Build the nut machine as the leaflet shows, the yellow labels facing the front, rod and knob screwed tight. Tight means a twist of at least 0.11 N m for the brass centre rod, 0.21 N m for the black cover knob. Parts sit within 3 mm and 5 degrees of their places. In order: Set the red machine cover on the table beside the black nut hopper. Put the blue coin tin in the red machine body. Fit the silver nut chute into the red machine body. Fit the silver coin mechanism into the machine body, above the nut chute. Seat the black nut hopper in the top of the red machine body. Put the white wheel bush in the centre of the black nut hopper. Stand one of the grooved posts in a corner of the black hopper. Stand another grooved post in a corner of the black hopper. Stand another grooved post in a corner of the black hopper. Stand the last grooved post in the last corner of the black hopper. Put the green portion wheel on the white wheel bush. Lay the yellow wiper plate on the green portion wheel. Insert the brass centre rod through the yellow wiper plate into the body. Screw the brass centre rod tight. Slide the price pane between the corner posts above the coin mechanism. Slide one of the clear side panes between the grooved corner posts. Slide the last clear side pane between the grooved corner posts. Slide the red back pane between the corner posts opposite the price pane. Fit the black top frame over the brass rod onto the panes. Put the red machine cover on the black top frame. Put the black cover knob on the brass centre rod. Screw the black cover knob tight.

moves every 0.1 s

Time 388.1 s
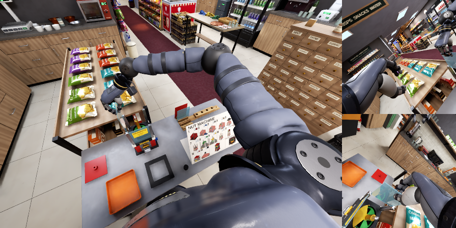C553 R430603338492600501409493458000t516539625i524553626m506553626r490543556l478541551e532544344 L366563282499582557502557418034t515478624i524429625m507429625r490460566l478461559e379567162 E473552

R502500500500504500500e501494500
R502500500500504500500e501494500
R502500500500503500500e502496500
R501501500500501500500e500499500
R500500500500499500500e499502500
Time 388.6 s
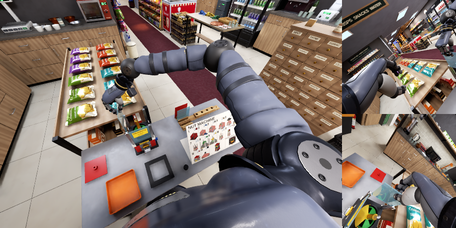C552 R430603338493600501407494463000t516539625i524553626m506552626r490543556l478541551e533541344 L366563282499582557502557418034t515478624i524429625m507429625r490460566l478461559e379567162 E473552

R499500499500497500500e497503500
R499500499500497500500e496503500
Re499501500
R500500500
hold
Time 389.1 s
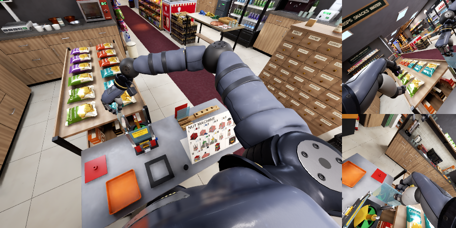C552 R430603338493600501409494460000t516539625i524553626m506553626r490543556l478541551e532542344 L366563282499582557502557418034t515478624i524429625m507429625r490460566l478461559e379567162 E473552

hold
R500504499500497500500t501510497i499496499m500496498
R500508499500493499500t501509497r500499501l500500501
R500510500500493499500t501508498i499497499r500499502l500500502
R500511500500496500500t501507498m499497498r500499502
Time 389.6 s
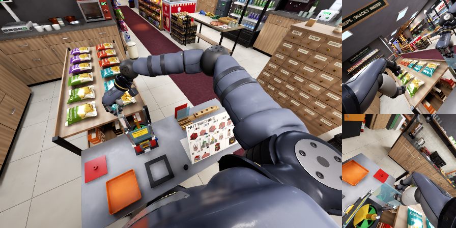C552 R430606338493600500412494453000t516539625i524553626m507553626r490542557l478541552e531546344 L366563282499582557502557418034t515478624i524429625m507429625r490460566l478461559e379567162 E473552

R500512500500500500500t500507498r500499502l501499502
R500512499500503500500t500506498r500499502l501499502
R500512499500505500500m500497499
R501512500500505500500r500500502e500500501
R500512500500505500500l500500501e501499500
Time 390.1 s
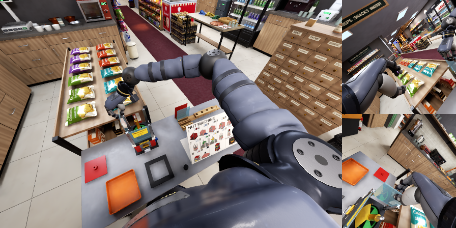C552 R430613338494600500410494458000t516539625i524553626m506553626r490541560l479540555e530548344 L366563282499582557502557418034t515478624i524429625m507429625r490460566l478461559e379567162 E473552

R500512500500505500500
R500512499500505500500l500500501
R501512500500504500500
R501512500500500500500r500500501
R500513500500496500500
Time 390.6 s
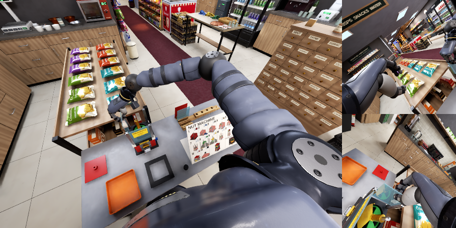C552 R430619338494600501407494464000t515539625i524553626m507553626r490541562l478540556e530550344 L366563282499582557502557418034t515478624i524429625m507429625r490460566l478461559e379567162 E473552

R500513500500495500500
R500513500500496500500
R500513500
R501513500e498505499
R501511500
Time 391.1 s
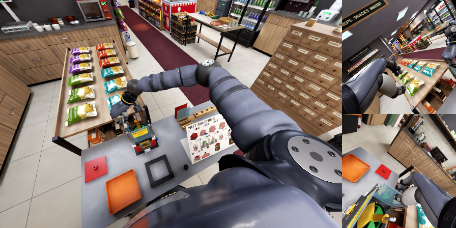C553 R430627338494600500409495458000t516539625i524553626m507553626r490541562l478540556e529556343 L366563282499582557502557418034t515478624i524429625m507429625r490460566l478461559e379567162 E473552

R500510500
R500509500
R500507500
R500506500
R500506500
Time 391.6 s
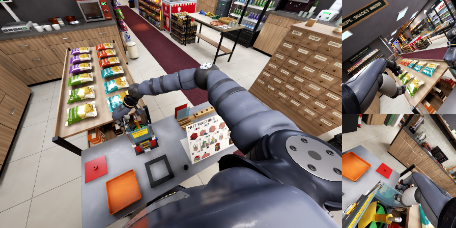C553 R430632338494600500409494458000t516539625i524553626m507553626r490541562l478540556e528559343 L366563282499582557502557418034t515478624i524429625m507429625r490460566l478461559e379567162 E473552

R500506500
R500506499
R500506500
R501506500
hold
